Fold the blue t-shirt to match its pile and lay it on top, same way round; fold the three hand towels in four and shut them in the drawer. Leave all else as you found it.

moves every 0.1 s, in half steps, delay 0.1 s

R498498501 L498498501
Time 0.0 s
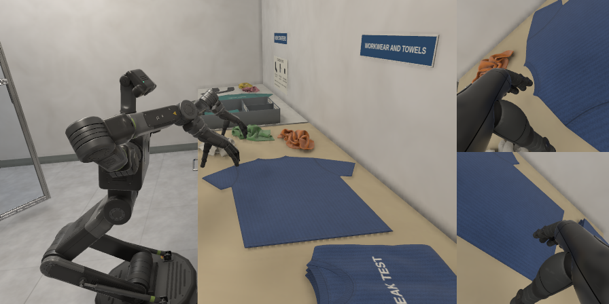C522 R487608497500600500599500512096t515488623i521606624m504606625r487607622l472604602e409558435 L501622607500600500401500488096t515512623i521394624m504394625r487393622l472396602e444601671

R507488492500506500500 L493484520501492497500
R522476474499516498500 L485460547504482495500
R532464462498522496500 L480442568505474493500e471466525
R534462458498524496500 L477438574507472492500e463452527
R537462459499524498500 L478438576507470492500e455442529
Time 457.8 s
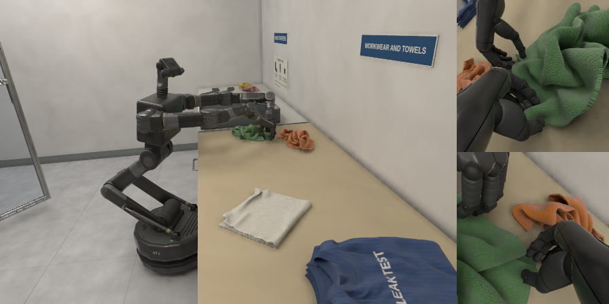C522 R553658698505600500600495501017t515531624i521562625m504563625r487561622l472562609e470606641 L557658734500600495515505599016t514469624i521438625m504438625r488439622l472437609e490609773

Rt504530486i499480493m500489496r500494500 Lt504472487i499518493m500511496r500507500l501506500
Rt502521491i500487495l500497500 Lt503475489
Rt502517493i500489496m500496499r500498500 Lt502480492i499513495m500506498
Rt501514495i500490497r500498500l500498500 Lt502484494i499513496l500501500
Rt501509497i499491498m500497500r500497500l501497500 Lt502485494i500513496r500501500l500502500
Rt500505499i499493499 Lt501489496i500511497m501505499r500502500
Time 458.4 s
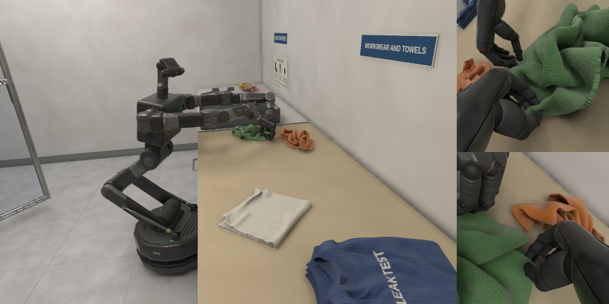C522 R553659698505600500600495501001t516539622i521556624m504556623r487554622l472556609e470606641 L557659734500600495515505599003t516460621i520442625m504443624r488446622l473443609e490609773

Rt500503500i499495499m500498501r500497500l500497500 Lt501493498i500509497m500504499l500502500
Rt500502500i500496499 Lt500497500i499507498m500503500
Rt500501500r500498500l500498500 Lt500499501i499506499r500501500l500502500
Rt500500501i500497499m500499500 Lt499500501i500505499m500502500
Rt499499501i500498500 Li500504499r500502500
Rt499498501l500499500 Lt499500500l500501500
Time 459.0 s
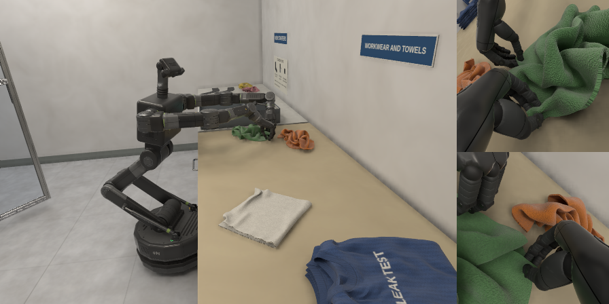C522 R554658698506600500600494501003t516537624i521555626m504555625r487550622l472552609e470606641 L557658734500600495515505599006t516465623i521443625m504444625r488449622l472447609e490609773

Rr500499500 Li500503499
Rr500498500l500499500 Lt500501500
Rl500499500 Lm500501500
R496506497 Li500502500
hold
Lt499501501
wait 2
Lr500501500l500501500
Rt500501500i500497499 Lt500497500i500504499m500502500
Rt501511496i500491497m500496498 Lt501487496i499509497m501505498
Rt502523491i499485494m500493497 Lt502475490i499515494m501508497
Rt503531485i498481491m501490496 Lt504467484i499521491m501511495r500501500l500501500
Ri498481491
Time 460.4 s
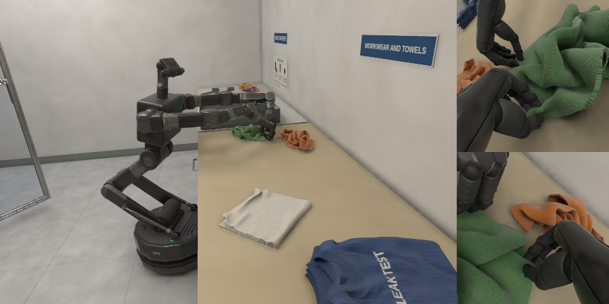C522 R554658698506600500600494501000t516538623i522553626m504553625r487548622l472550609e470606641 L557658734500600495515505599002t516462623i521444626m504445625r488451622l472448609e490609773

Rt503530485i497480491m501490496r500499500l500499500 Lt503472486
Rt503531484
Ll500501500
Ri497479491m500490495 Li503522491r500501500
Lm501510495
Rt503532484
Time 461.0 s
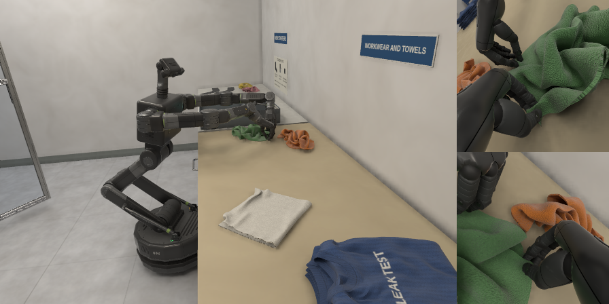C522 R554658698506600500600494501000t517538623i522553626m505552625r487547622l472549609e470606641 L557658734500600494515506599000t517458622i517443626m504446625r488452622l472450609e490609773

Ri498479490m500490495 Lt502474487i501523490
Rt504533484
Lm500511495
hold
R496500497t503533483 L496500500501498502500r500501500l500501500
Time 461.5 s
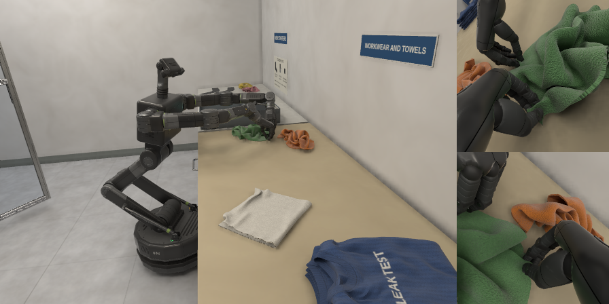C522 R554658698506600500600494501000t517538624i522552626m506552626r487547622l472549609e470606641 L558658734500600494515506599000t519458622i522443626m503447625r488452622l472450609e490609773

R492484493 L490478499501494502500t500473486
R488464486 L486454499502490499500i497523490m502510495
R484448484 L483434498501488497500i497524490
R481442483501500497500 L477430496499486498500e482470537
R480444479500500496500 L475432496494484501500e476474539
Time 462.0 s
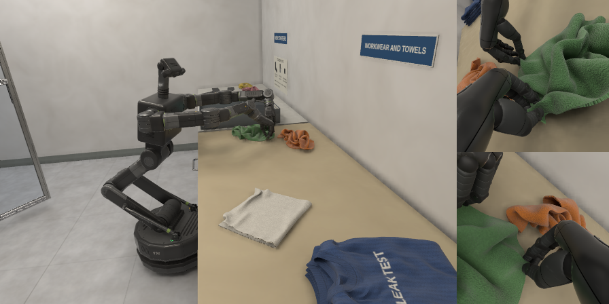C522 R552651696506600500600494501000t517538624i522552626m506552626r487547622l472549609e470602635 L555650734500600495508505600000t520458622i522443627m504449625r488453622l472451609e486605781

R480446472500498491500 L472434495491482500500t500472486m501510495e472480545
R477446471500496488500 L472434495488480500500e469486547
R476446470500496488500 L469436494487480498500i498525489e469488547
R477442471500496488500 L469432494486480499500e468488542
R477446471501496490500e489470458 L469436494488480500500i498526489e470488537
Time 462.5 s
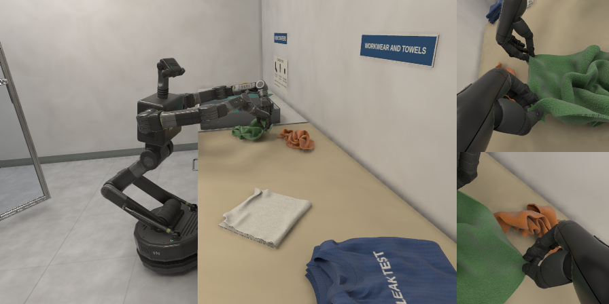C522 R547638689514599500599486503000t517539624i523552626m506552626r487547622l472549609e469594621 L549633733503599486492514599000t519457622i521442627m504448626r488453622l472451609e478600793

R478444473500496488500 L472436495488480500500
R479444470500498488500i496478490 L471434493487480498500t501472485
R477448471500498488500 L469436494488480500500m501511494
R481452474501498490500 L472444495488482500500
R487470484m499489494 L485464497
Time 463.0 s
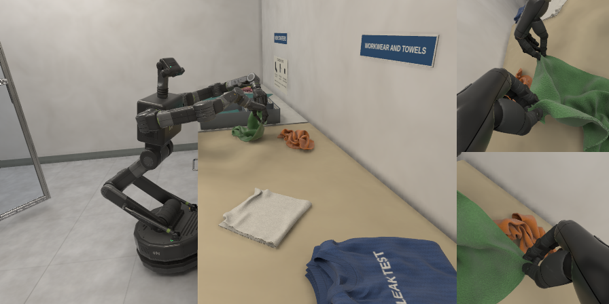C522 R543624682525597502597475506000t517539624i522552626m506552626r487547622l472549609e465588610 L542617731507597477475524594000t519457622i521443627m504448626r488453622l472451609e470597801

L493488499
hold
Rt503533483
hold
hold
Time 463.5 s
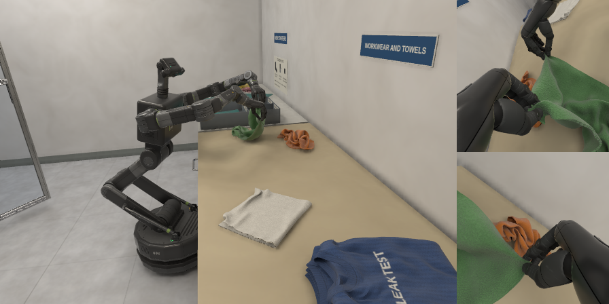C522 R542622681526597502596474506000t517539624i522552626m506552625r487547622l472549609e465587610 L541615731507597475472526592000t519457622i521443627m504448626r488453622l472451609e469597802

hold
hold
L499498498
hold
hold
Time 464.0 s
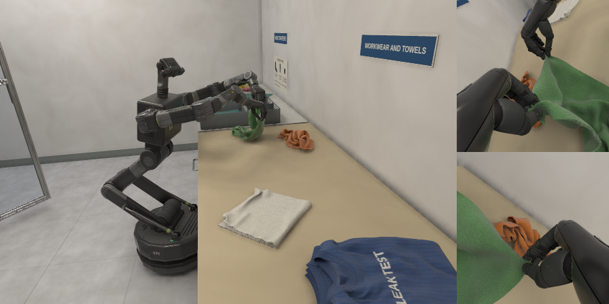C522 R542622681526597502596474506000t517539624i522552626m506552625r487547622l472549609e465587610 L541615731507597475472526592000t519457622i521443627m504448626r488453622l472451609e469597802

hold
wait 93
R491468491500498496500 L501468490496496497500
R487438484500498488500e488472482 L507438483491492496500
R481420478501500486500e483464477 L506420478488492495500e509476488
R481424478502500487500e482466480 L506422478488492495500e509474488
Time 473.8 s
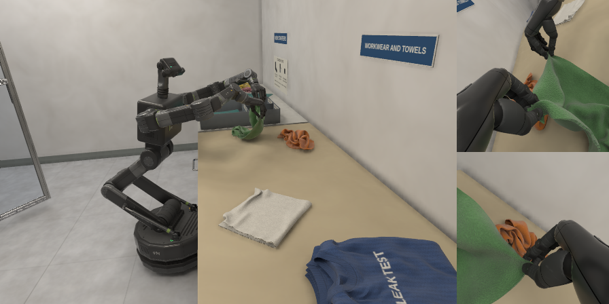C522 R541614679530595502595469507000t517539624i522552626m506552625r487547622l472549609e463583606 L542607729510595471470530590000t518457622i521443627m504448626r488453622l472451609e470595801

R482424480500500488500 L508424477488492495500
R483426482500500488500 L509426479488492495500
R483426482500500488500 L509426479488494495500
R482424480501498486500 L507424480488492495500
R482426480501498486500e480470484 L506424478488492495500
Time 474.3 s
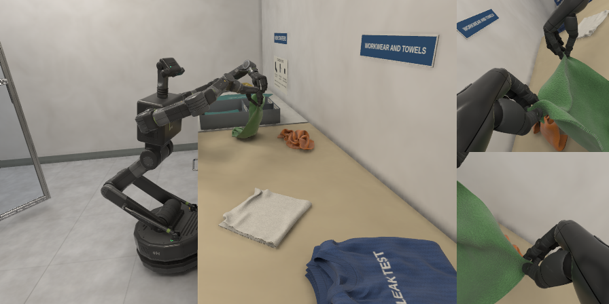C522 R537596675540591503591460507000t517539624i522552626m506552625r487547622l472549609e458576601 L545589724515591462466541585000t518457622i521442627m504448626r488453622l472451609e473590797

R482424480502500487500 L506422481487492493500
R482424485500500488500 L499424485487494493500
R484426488499500487500 L492426493487494493500e498478492
R486424492501498486500 L488426495487494493500e496478497
R486426492501498486500 L485426494487494493500e497476495
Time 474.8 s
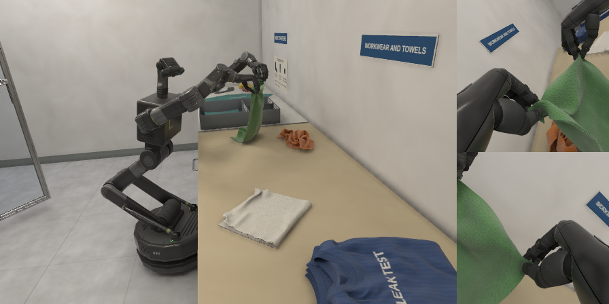C522 R534577671551586504586449507000t517539624i522553626m506552625r487547622l472549609e453568598 L546570720523586454463551577000t518457622i521442627m504448626r488453622l472451609e474584794

R485422493503498485500e486476499 L485424493487494493500
R485428490501498486500e486478499 L485430494487494493500
R485418490501498486500e483474498 L485422494487494493500
R484426491501498486500e487480501 L485428494489494492500
R485426493501498486500e484478500 L485424494489494492500
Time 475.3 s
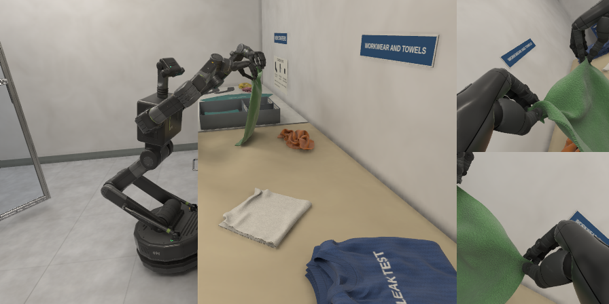C522 R531558669561579506579439508000t517539624i522553626m506552626r487547622l472549609e449562597 L543551719530579446462562569000t518457622i521442627m504448626r488453622l472451609e473578793

R486426492501498486500 L485424494487494493500
R486422492503498485500 L485424494487494493500
R486430492502500487500 L486432496487494493500
R490454494501500490500 L491454496
R494482497 L494480497
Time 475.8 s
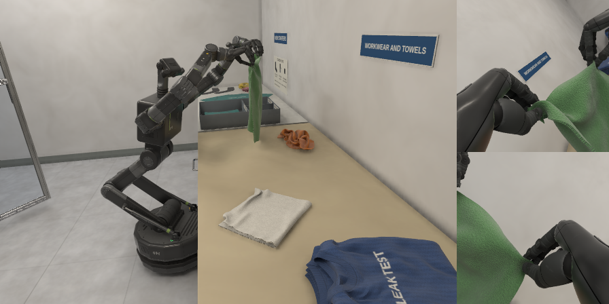C522 R529539668570571508571430508000t517539624i522553626m506552626r487547622l472549609e446558598 L541533717537571440463571561000t518456622i521442627m504448626r488453622l472451609e472573790

hold
hold
hold
R495496498500500500500
hold
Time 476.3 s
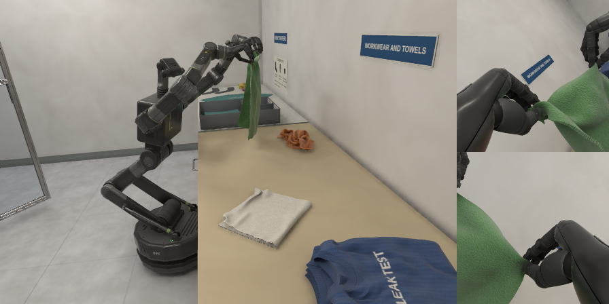C522 R529539668571570508570429508000t517539624i522553626m506552626r487547622l472549609e446558598 L541532717537571440463571560000t518456622i521442627m504448626r488453622l472451609e472572790

L495496498
hold
hold
hold
hold
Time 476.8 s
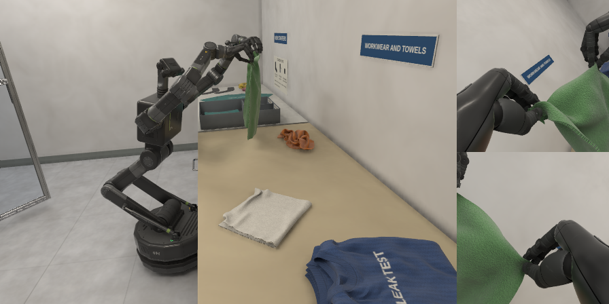C522 R529539668570571508570429508000t517539624i522553626m506552626r487547622l472549609e446558598 L541532717537571440463571560000t518456622i521442627m504448626r488453622l472451609e472572790

hold
hold
hold
hold
hold
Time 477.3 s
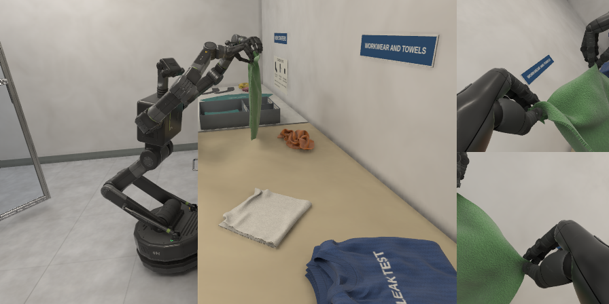C522 R529539668570571508570429508000t517539624i522553626m506552626r487547622l472549609e446558598 L541532717537571440463571560000t518456622i521442627m504448626r488453622l472451609e472572790

hold
B501499498
B503495488
R498498496 B506489472
B510482455
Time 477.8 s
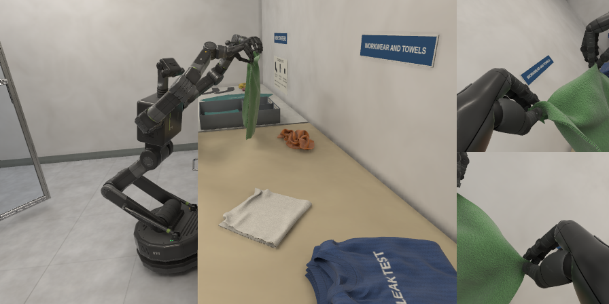C522 R528538665571571506570429507000t517539624i522553626m506552626r487547622l472549609e443558594 L541532714536570439465571561000t518456622i521442627m504448626r488453622l472451609e476572785

B513477442
B515472432
B516470427
Rt503533483 B516470427
B515473431
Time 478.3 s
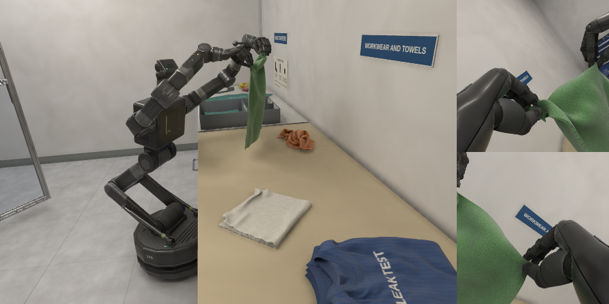C522 R522539617570571491570429490000t517539624i522553626m506552626r487547622l472549609e422558567 L546532662521571433479571568000t518456622i521442627m504448626r488453622l472451609e499572746

Lm501512494 B513476438
B511480449
Li498527488 B508485464
Lt501472485 B505493482
hold
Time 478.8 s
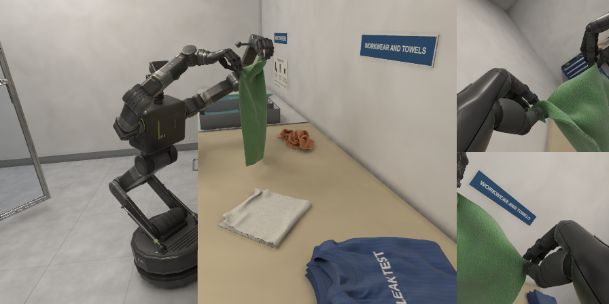C522 R509539582568570478567429478000t517539624i522553626m506552626r487547622l472549609e404558553 L540532622509571430492571570000t518456622i521442627m501450625r488453622l472451609e509572717

Li498528488
hold
hold
hold
hold
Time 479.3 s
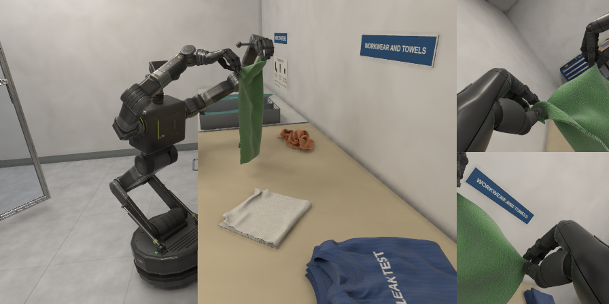C522 R509539583567571478567429478000t517539624i522553626m506552626r487547622l472549609e405558553 L541532623509570430492571570000t518457622i521442628m502450626r488453622l472451609e509572717

Lt501471485
hold
hold
hold
Lm503511495
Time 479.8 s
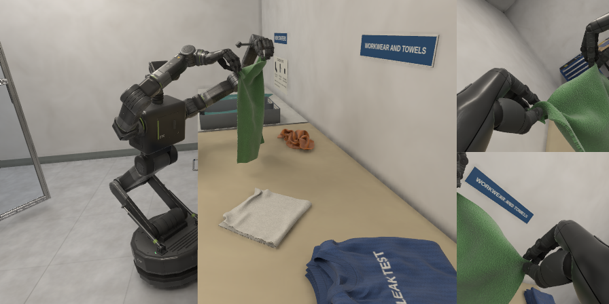C522 R509539583567571478567429478000t517539624i522553626m506552626r487547622l472549609e405558553 L541532623509571430492571570000t519456623i521442628m501450626r488453622l472451609e509572717

R498498496 L498498496
R515500482498500496500 L518498483497500499500i497529488
R538502465498500492500 L540500469493500499500t501471484
R554504452497500490500 L557504458490500499500m503510494
R555504451497500490500 L560504456490500499500m503510494
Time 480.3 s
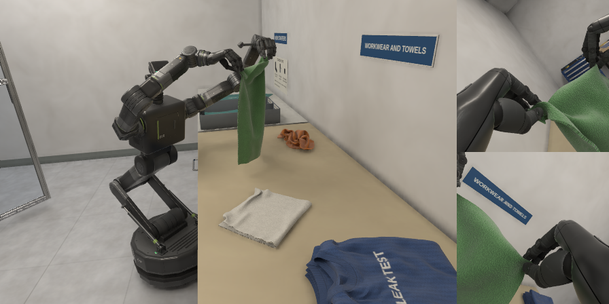C522 R515539578570568477565427479000t517539624i523553626m506552626r487547622l472549609e408561553 L546532619509568428492573568000t519457623i523442628m502451626r488453622l472451609e510573711

R552502453497500490500e523518504 L557502458490500499500
R549500457497500490500 L553500460490500499500
R550498454496500489500 L555498459489500497500
R550502454497500490500m499488494 L555500459490498499500
R544504460497500490500 L546502463492498498500
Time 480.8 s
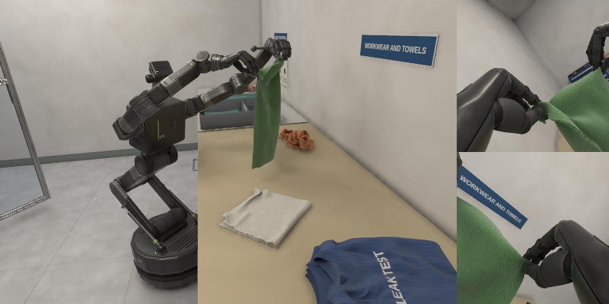C522 R529540566575562476559422481000t517540624i523553626m506552626r487547622l472549609e415566555 L562533608509562422493579561000t519457623i523442628m502452626r488453622l472451609e511572693

R533500468498500492500i496477489 L536500471493498499500
R524498478499500494500t503533483 L526496481495500498500
R519496480499500494500i496476489 L514496488e455452418
R511498487 L501500493499500498500e467466448
hold
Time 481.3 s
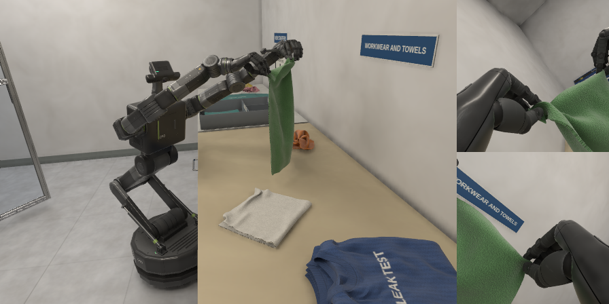C522 R538540559578558475555418482000t516540624i522553627m503549625r487547622l472549609e419569557 L571533602510558419493582557000t519457623i523442628m502452626r488453622l472451609e504563676

R497498499 L496500502500498500500
hold
hold
hold
hold
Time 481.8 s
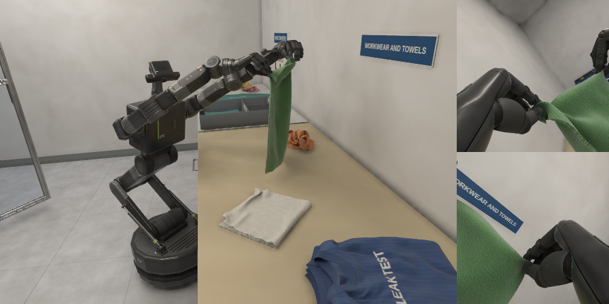C522 R539541559578557475555418482000t516540624i522553626m503549625r487547622l472549609e419569557 L571534602510558419493582558000t519457623i523442628m502452626r488453622l472451609e503563675

hold
R494496501
hold
hold
R495496498
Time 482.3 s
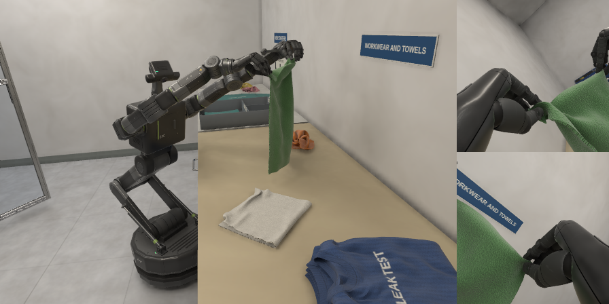C522 R538540559578557475555418482000t516540624i522553626m503549625r487547622l472549609e419569557 L571534602510558419493581558000t519457623i523442628m502452626r488453622l472451609e503562675

Le506508503
hold
hold
Rt503534483
R496498500
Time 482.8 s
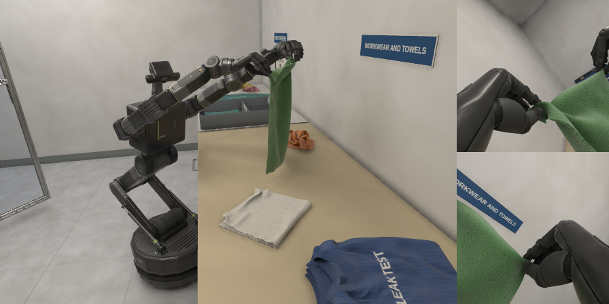C522 R538540559578557475555418482000t516540624i522553626m503549625r487547622l472549609e419569557 L571534601510558419493581558000t519457623i523442628m502452626r488453622l472451609e503563676

hold
L494498501
hold
hold
hold
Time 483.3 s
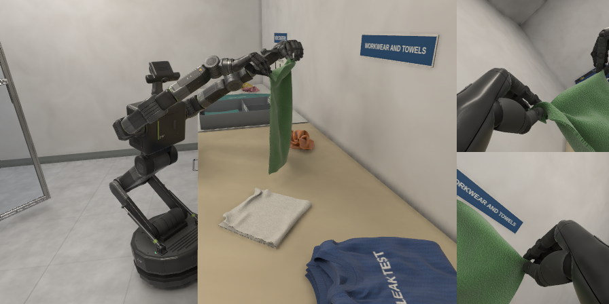C522 R538540559578557475555418482000t516540624i522553627m503549625r487547622l472549609e419569557 L571534602510558419493582557000t519457623i523442628m502452626r488453622l472451609e503563676

hold
hold
hold
hold
hold
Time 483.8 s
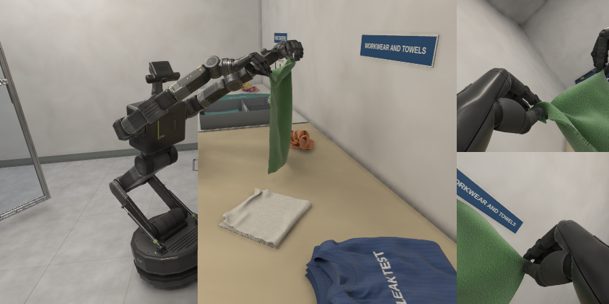C522 R538540559578557475555418482000t516540624i522553627m503549625r487547622l472549609e419569557 L571534602510558419493582557000t519457623i523442628m502452626r488453622l472451609e503563676

hold
hold
hold
hold
hold
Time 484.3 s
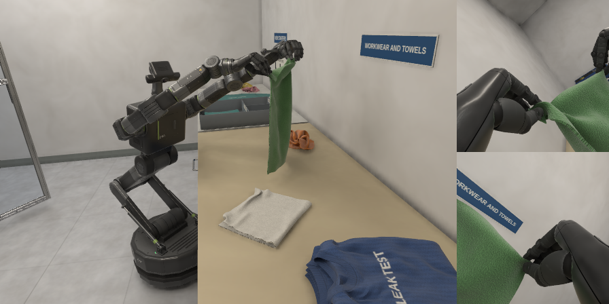C522 R538540559578557475555418482000t516540624i522553627m503549625r487547622l472549609e419569557 L571534602510558419493582557000t519457623i523442628m502452626r488453622l472451609e503563676

hold
hold
hold
hold
hold
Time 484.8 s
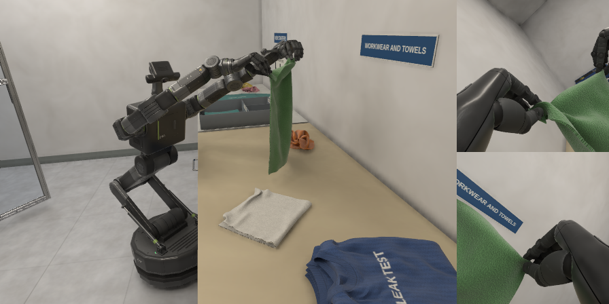C522 R538540559578557475555418482000t516540624i522553627m503549625r487547622l472549609e419569557 L571534602510558419493582557000t519457623i523442628m502452626r488453622l472451609e503563676

hold
hold
hold
hold
hold
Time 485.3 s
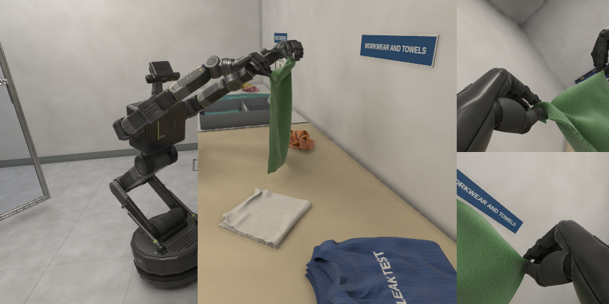C522 R538540559578557475555418482000t516540624i522553627m503549625r487547622l472549609e419569557 L571534602510558419493582557000t519457623i523442628m502452626r488453622l472451609e503563676

hold
hold
hold
R496498500
R489504504e494498494 L491502505e530530538
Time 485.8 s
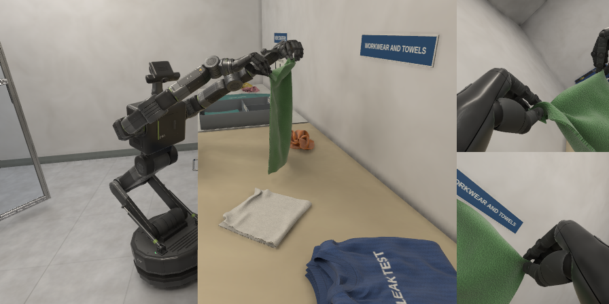C522 R538540559578557475555418482000t516540624i522553627m503549625r487547622l472549609e419569557 L571534602510558419493582557000t519457623i523442628m502452626r488453622l472451609e503563676

R484512509501500502500 L485512510502500499500e550560575
R482516512 L478528514504500503500
R483518514502500504500 L476518515
R475524513502500504500 L473524517503500501500
R467530518502500504500 L467530518504502500500
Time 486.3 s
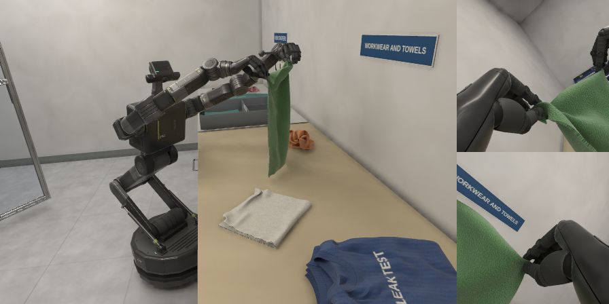C522 R535544561577559475556419482000t516540624i522553627m503549625r487547622l472549609e416570553 L568538604510559420492581559000t519457623i523442628m502452626r488453622l472451609e513575693

R463538525501500506500 L463538525506502499500
R464538529501500506500 L463540527507500501500
R464540526502500508500 L464538529505500502500
R463540525504500507500 L463540527505500502500
R462538526502500508500e483504486 L460538527509502500500
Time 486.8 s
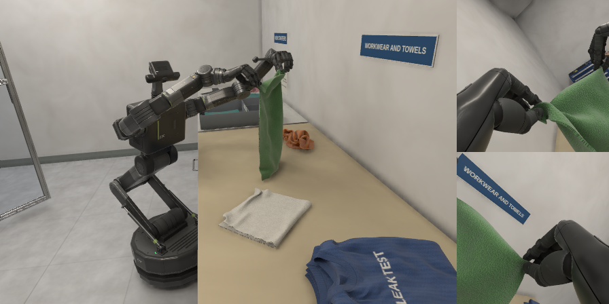C522 R527555568574563476560422480000t516540624i522553627m503549625r487547622l472549609e411573548 L559548611510563423492578563000t519457623i523442628m502452626r488453622l472451609e514585710

R457536530504498511500e480496488 L455536529513504499500
R453534535503498514500 L452534533514506501500
R451532536504498516500 L451534536516508500500
R452538538504498516500 L451536536516508500500
R455536534506498515500 L452536533516506500500
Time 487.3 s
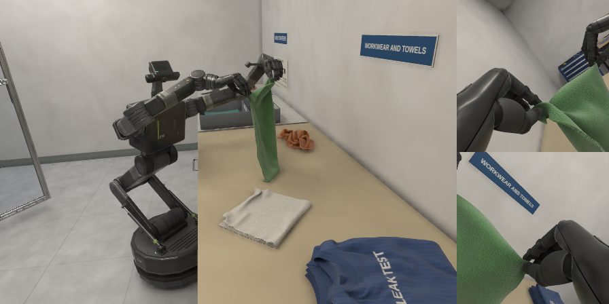C522 R516565576567571479568430479000t516540624i522553627m503549625r487547622l472549609e406573545 L548558619507572431495570571000t519457623i523442628m502452626r488453622l472451609e512588722

R455536534506498515500 L452536533516506500500
R454534532504498516500e489494497 L452534533516506500500
R453536535503498514500e490492499 L453532535515506499500
R453536535503498514500 L453534535515506499500e486504537
R453536535504498516500 L452536533516506500500
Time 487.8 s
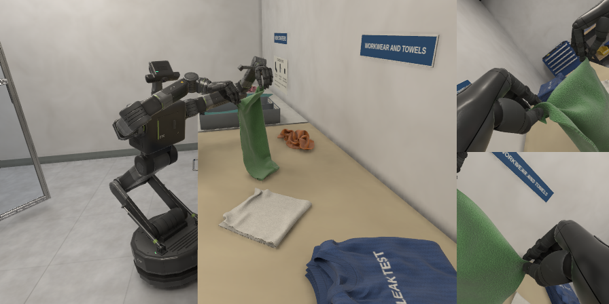C522 R504575585558580483576439478000t516540624i522553627m503549625r487547622l472549609e403572543 L537568628505580440498560580000t519457623i523442628m502452626r488453622l472451609e509591732

R455534534504498516500 L452534533516506500500
R453536535504498516500 L452534533516506500500
R453536535504498516500 L452534533516506500500
R453536535504498516500 L452536533516506500500
R454536537504498516500e502494504 L452536533516506500500
